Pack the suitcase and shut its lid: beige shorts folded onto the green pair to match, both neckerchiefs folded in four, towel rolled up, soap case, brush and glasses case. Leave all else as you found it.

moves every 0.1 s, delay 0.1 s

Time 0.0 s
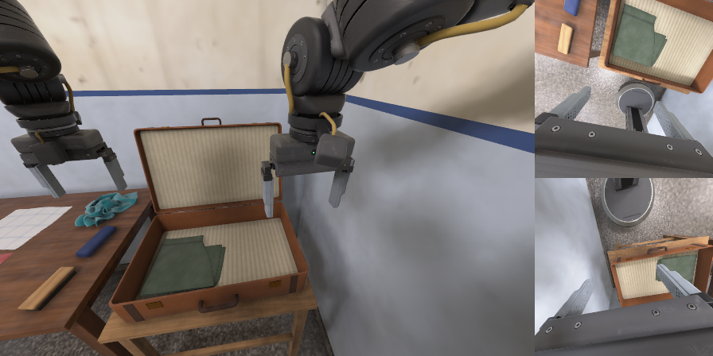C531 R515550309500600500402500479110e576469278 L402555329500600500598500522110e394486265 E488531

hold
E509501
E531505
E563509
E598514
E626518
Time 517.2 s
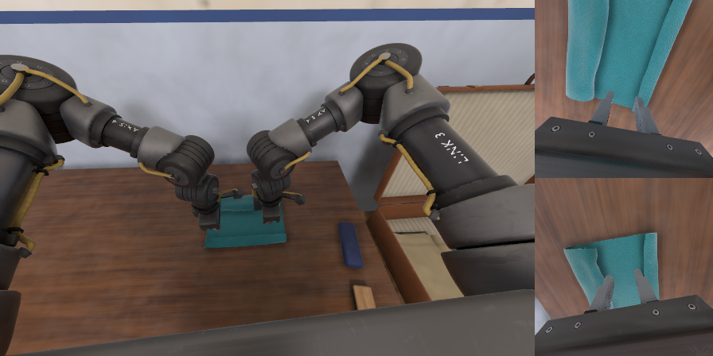C549 R500631322498599511513511402037e550530333 L459631317499599512512512401036e409530317 E494549

R500500493 L501500493
R500500497
hold
hold
R501501497500501500500 L500501497500501500500
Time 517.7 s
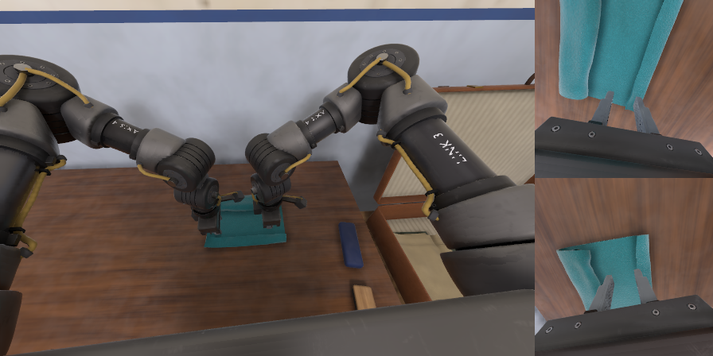C549 R500631320499600510514510401037e549530333 L460631314499599510513510401036e410530317 E494549

R501503492 L500503493e503499501
R501506488500501500500 L501506490500501500500
R501508485499501500500 L502508488500501500500
R502510485499502500500 L501510488499502500500
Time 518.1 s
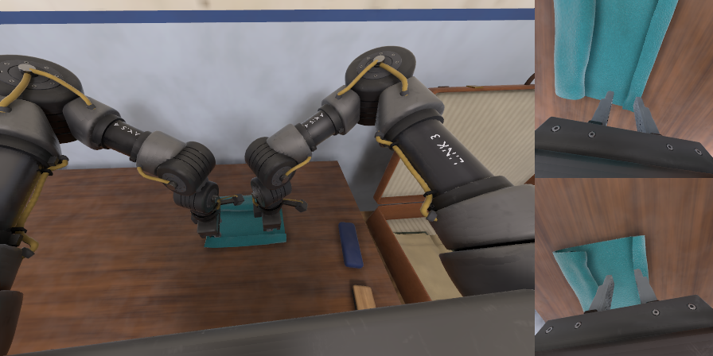C549 R501633317499599510512510401037e548532333 L460633312499599510512510401036e411531317 E494549

R501511486499502500497 L501511488499502500497
R501512487 L501512489499502500500
R501512489500501500500 L501512490
R502513490500501500500 L501514491
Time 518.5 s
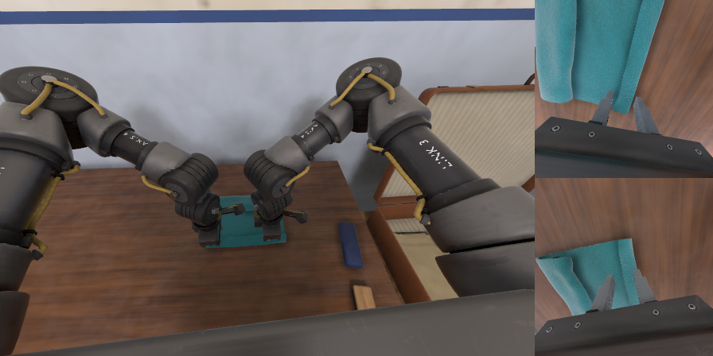C549 R501637311499600509510509401034e545536333 L460637308499600509510509401036e413535319 E494549

R501515490e491512499 L501515491
R501517493e494512500 L500516493
R500516497 L500515497
R500513500 L500514499
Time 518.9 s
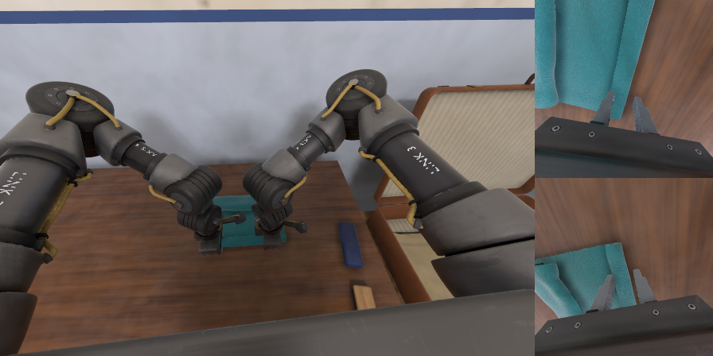C549 R502643308499600509509509401034e542540333 L461643304499600509509509401033e415541320 E494549

R500510501500500500491 L500510501500500500491
R500505502 L500505502
R500502503500500500485 L500501504500500500485
R500500504499500500500 L499500505499500500500
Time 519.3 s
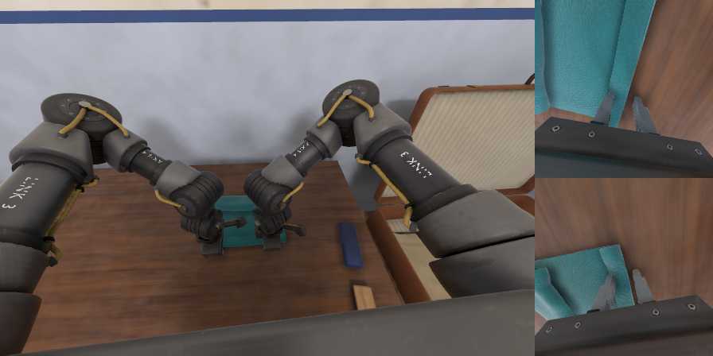C549 R501647308499600509509509401025e542544333 L461647304499600509509509401032e415545320 E494549

R500500505498500500494 L499500504498500500495
R500500505 L500500504
R500500504498500500496 L500501504498500500496
R500500503498500499500 L500501503498500500500
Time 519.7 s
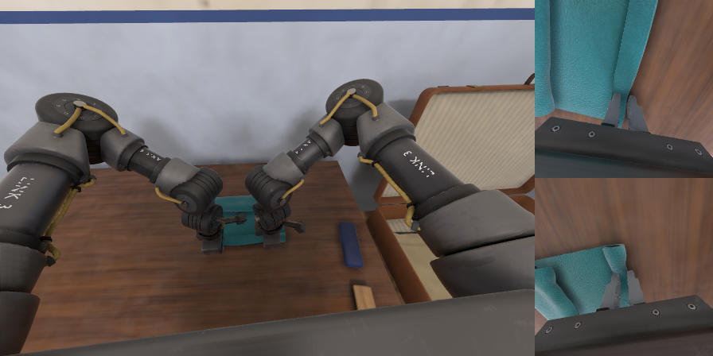C549 R501647310499600507509507401014e544544334 L460647306499600507509507401014e413545320 E494549

R499501503498500499497 L500500503498500500496
R499501502498500500500 L500500502498500499500
R500500502497500500497 L500501502498500499497
R500500502 L500502502498500500500
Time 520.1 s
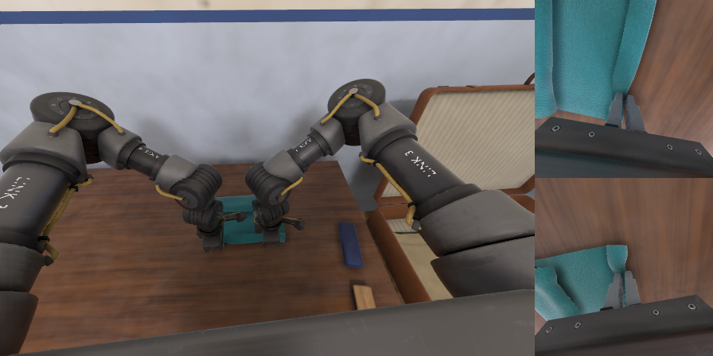C549 R501647311500600504509504401006e545544334 L460646307499600504509504401008e412544320 E494549

R500500501498500500500 L501502501497500500500
R500500501498500500500 L501502501
R500500501498500500500 L501502501498500500500
R500500501498500500500 L500502500498500500490
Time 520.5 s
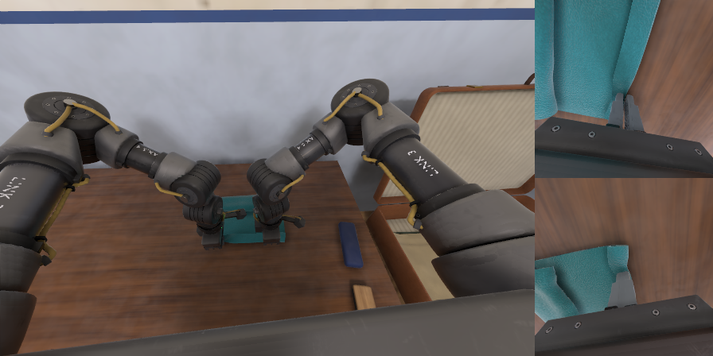C549 R501646311500600501509501400000e547544335 L460646308500600501509502400005e411544319 E494549

R500499501 L501501501498500499500
R500498502499500500500 L500501500498500499500
R500498502499500500500 L500500500
R500498501 L500501500499500500500
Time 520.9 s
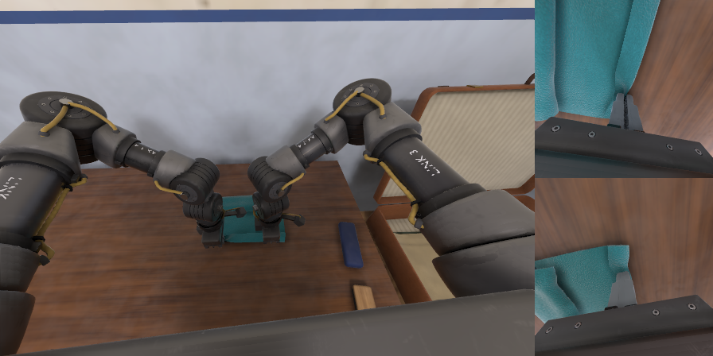C549 R501646312500600499509499400000e547544335 L460646308500600499509499400003e410544319 E494549

R500499500
hold
hold
hold
R500499499500500500507
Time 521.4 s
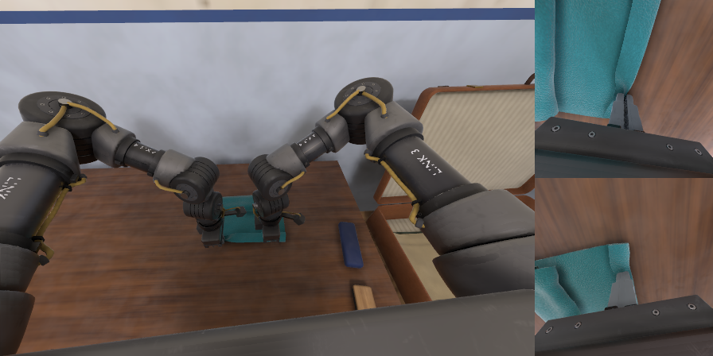C549 R501646312500600498509498400000e548544335 L460646308500600498509498400003e409544319 E494549

R500497499501500500512
R500495499503500500500
R500495498504500500512
R500496497504500500500
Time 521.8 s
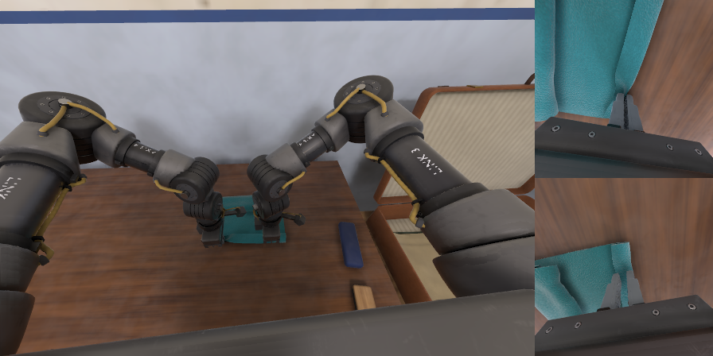C549 R501644311500600501509501400019e547543335 L460646308500600498509498400003e409544319 E494549

R500498496503500500510
R500500496503500501500
R501501496503500501505
R501502497503500500500
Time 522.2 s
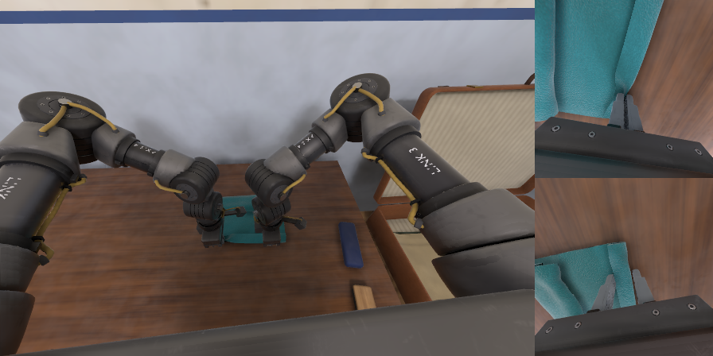C549 R501644310499600505509506401036e545542334 L460646308500600498509498400003e409544319 E494549

R500504498
R500506499502500500500
R500508500501500500500
R501508500
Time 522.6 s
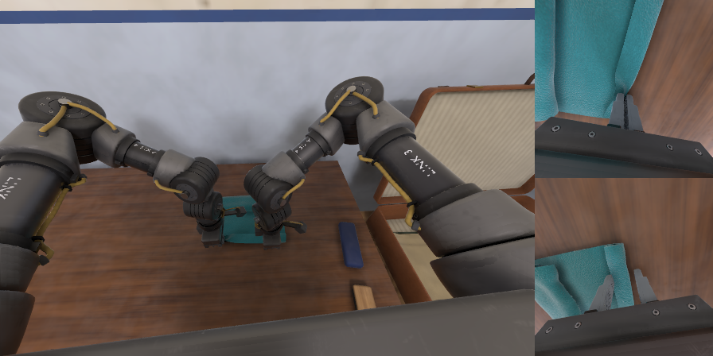C549 R502645309499600509509509401036e543543334 L460646308500600498509498400003e409544319 E494549

R500507500500500500491
R500504502
R500502504501500500483
R500501506 L500501500
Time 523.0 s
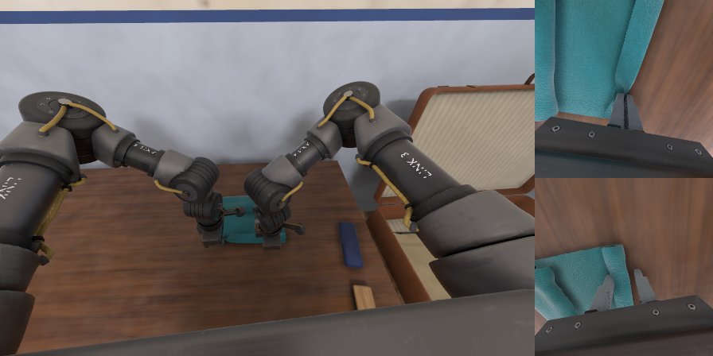C549 R501647310499600509509509401036e543545334 L460646308500600498509498400003e409544319 E494549

R500501507501500500476
R500501506
R500501505500500500475
R500501503499500500500
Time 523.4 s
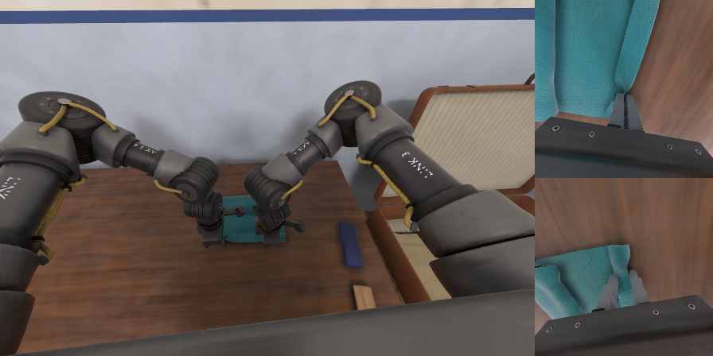C549 R501647312499599510509510401015e543545334 L460646308500600498509498400003e409544319 E494549

R500501502498500500497
R500501502
R501501502498500499497
R501501502498500499500
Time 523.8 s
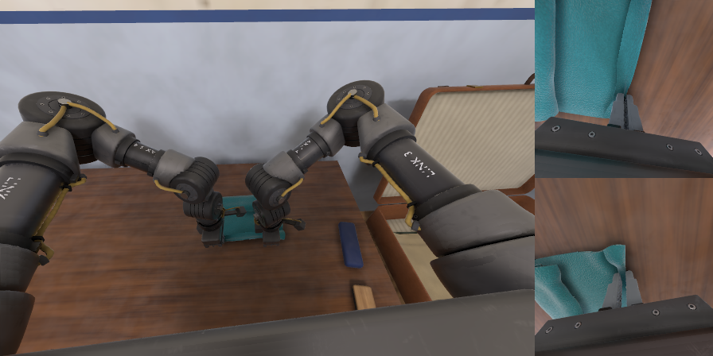C549 R501647312499600509509509401006e545545334 L460645308500600498509498400003e409544319 E494549

R501502502498500499500
R501502501498500500500
R501501501498500500500
R501501501498501500500
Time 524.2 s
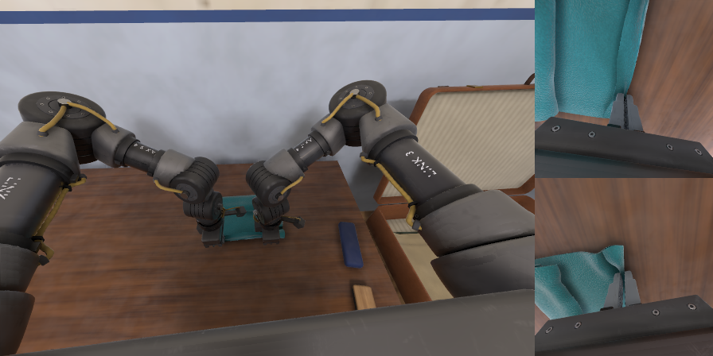C549 R501647313499600506510506401006e546545335 L460645308501600498509498400003e409544319 E494549

R501501501498501499500
R501500501497500499490e501497500
R501499501
R501498501497500500500
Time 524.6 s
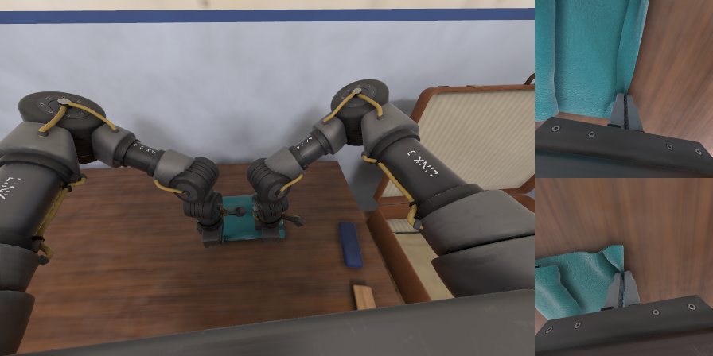C549 R501647313500600502509502400005e546544335 L460645308501600498509498400003e409544319 E494549

R501498500
hold
R500500500499500499500
R500500500
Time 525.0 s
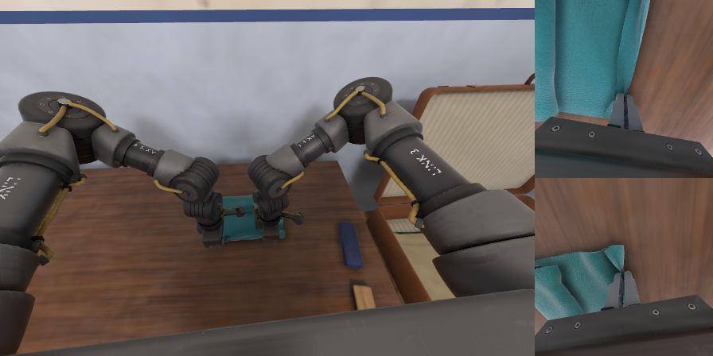C549 R501646313500600500509500400005e548544335 L460646308501600498509498400003e409544319 E494549

hold
hold
R500496501499500500500 L500497501
R500491502 L500492502499500500500
R500486504498499500500 L499487505498500500500
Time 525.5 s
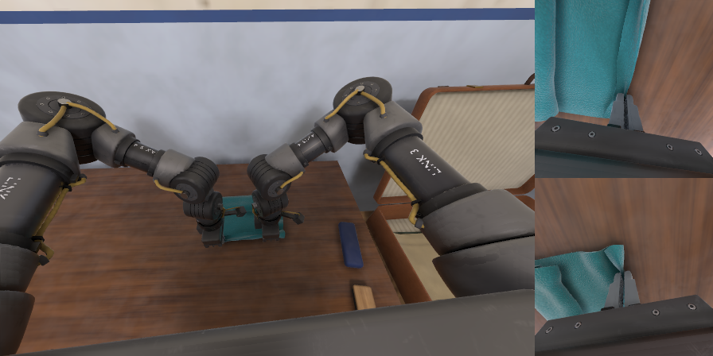C549 R501645313500600499509499400005e548543335 L460645308501600498509498400003e409543319 E494549

R500483506497499500500 L499483507498499500500e498483497
R500481508496499500500 L499481509497499500500e498481497
R500481509495500499500 L499482509496499500500
R499482510495500499500 L499483511496499500500
